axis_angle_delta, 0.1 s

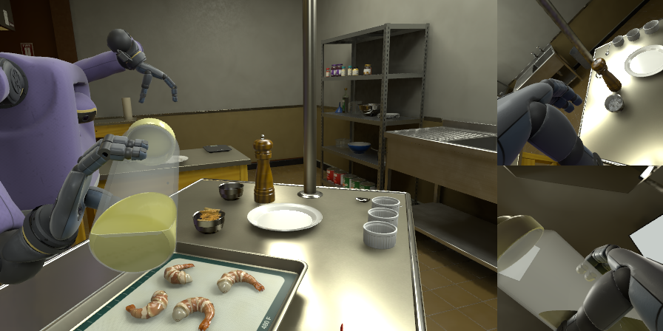R 351 -774 271, 99 -15 0, -5 -33 94, 77, tips 18 -9 104, 26 83 107, 7 83 107. L 411 -53 349, 0 0 -100, -100 0 0, 83, tips 17 11 104, 26 -92 107, 7 -92 107. Camera 365 -1234 387, 27 94 -23, 96 -28 -4

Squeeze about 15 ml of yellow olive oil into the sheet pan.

right position: -0.9 -2.5 0.1; rotation: -0.73 0.15 -0.67 9.0; gripper: 6.2; thumb: -0.3 0.7 0.1; index: 0.0 -1.5 0.0; middle: 0.0 -0.9 0.0
left position: 0.0 0.0 0.0; rotation: -0.70 -0.71 0.07 0.1
